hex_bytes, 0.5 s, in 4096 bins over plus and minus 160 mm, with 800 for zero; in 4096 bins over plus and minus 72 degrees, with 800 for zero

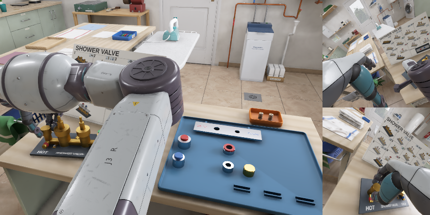R -399 475 663, 0 100 0, 51 0 86, 25, tips 20 34 153, 34 80 155, 9 80 155. L -562 233 647, 0 100 0, -22 0 -98, 119, tips 21 14 152, 30 -130 154, 6 -130 154. Camera 547, 0 51 86, 100 1 0

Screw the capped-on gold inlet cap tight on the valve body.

7F48018048087FA44BBB68067C58017FF8327FF7FF8318047FE803800800800800000800800800800800800800800800
